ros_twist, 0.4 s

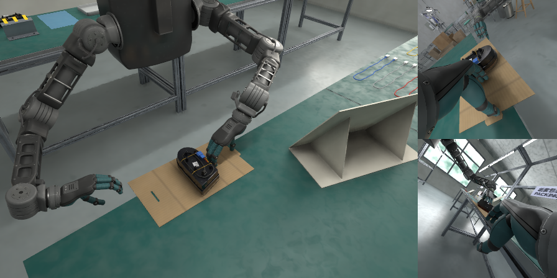R 452 -423 787, 17 63 -76, 19 73 65, 65, tips 15 7 124, 21 87 126, 4 87 125, -12 88 122. L 539 -55 816, -1 -1 -100, -1 100 -1, 79, tips 16 1 125, 21 -93 125, 5 -94 125, -13 -95 122. Base. Camera 1070 -518 1492, -60 46 -66, 60 80 1

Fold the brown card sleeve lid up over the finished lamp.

right_twist: {linear: {x: 0.006, y: 0.073, z: -0.052}, angular: {x: 0.02, y: 0.00, z: 0.00}}
right_gripper: {position: 0.065}
right_thumb: {thumb_x: 0.000, thumb_y: 0.000, thumb_z: 0.000}
right_index: {index_x: 0.000, index_y: 0.000, index_z: 0.000}
right_middle: {middle_x: 0.000, middle_y: 0.000, middle_z: 0.000}
right_ring: {ring_x: 0.000, ring_y: 0.000, ring_z: 0.000}
left_twist: {linear: {x: 0.000, y: -0.003, z: -0.001}, angular: {x: 0.00, y: 0.00, z: 0.00}}
left_gripper: {position: 0.059}
left_thumb: {thumb_x: 0.001, thumb_y: -0.012, thumb_z: 0.000}
left_index: {index_x: 0.000, index_y: 0.007, index_z: 0.001}
left_middle: {middle_x: 0.000, middle_y: 0.003, middle_z: 0.000}
left_ring: {ring_x: 0.000, ring_y: 0.000, ring_z: 0.000}
cmd_vel: {linear: {x: 0.000, y: 0.000}, angular: {z: 0.000}}
